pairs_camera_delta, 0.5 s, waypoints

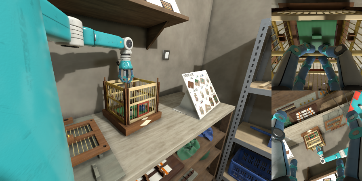R 355 -52 -111, -48 62 62, -71 -69 14, 126, tips 0 -73 123, 72 0 123, 0 72 123, -72 0 123. L -59 -55 663, 1 96 28, 11 -28 95, 13, tips 0 13 122, 13 0 123, 0 -13 123, -13 0 123. Base. Head 55 16. Camera 354, 0 -96 -28

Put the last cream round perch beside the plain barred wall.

R: thumb thumb_x=+0 thumb_y=+0 thumb_z=+0 middle middle_x=+0 middle_y=+0 middle_z=+0 | L: position x=+1 y=+20 z=+6 grip=-13 thumb thumb_x=+0 thumb_y=-4 thumb_z=-2 index index_x=-8 index_y=+2 index_z=-4 middle middle_x=+1 middle_y=+8 middle_z=-4 ring ring_x=+6 ring_y=+2 ring_z=-3 | base forward=+0 left=+0 turn_left=+0.0
